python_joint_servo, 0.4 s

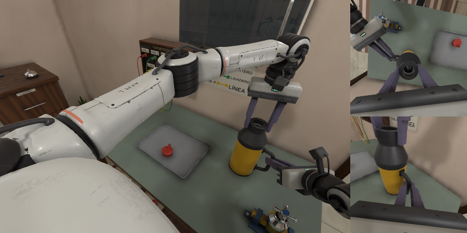R joints 62 14 -79 70 -123 30 8, 640 101 113, 51 64 -57, 78 -63 -1, 13. L joints 94 16 -87 43 -90 96 -124, 627 189 236, 0 1 -100, -48 88 1, 59. Torso joints 396. Base. Head 48 37. Camera 128 65 599, 53 59 -60, 74 -67 0
right.servo_j([1.080, 0.243, -1.374, 1.226, -2.150, 0.517, 0.141])
right.gripper.move(0.013)
left.servo_j([1.648, 0.272, -1.526, 0.742, -1.573, 1.677, -2.173])
left.gripper.move(0.059)
torso.move(0.396)
base.move(0.000, 0.000, 0.000)
head.move(0.840, 0.649)

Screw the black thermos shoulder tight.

right.servo_j([1.081, 0.242, -1.375, 1.225, -2.154, 0.517, 0.138])
right.gripper.move(0.000)
left.servo_j([1.647, 0.270, -1.524, 0.734, -1.570, 1.680, -2.565])
left.gripper.move(0.049)
